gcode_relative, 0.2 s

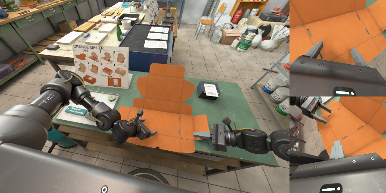R 386 -194 84, 15 82 -55, 95 -28 -15, 0. L 401 50 39, 55 -45 -71, -59 -81 6, 90. Base. Head 12 50. Camera 127 15 633, 63 13 -77, 21 -98 0

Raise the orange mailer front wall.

T1 G91 G1 X-24.6 Y6.9 Z-4.1 A-1.2 B-1.4 C-2.8 S0.2
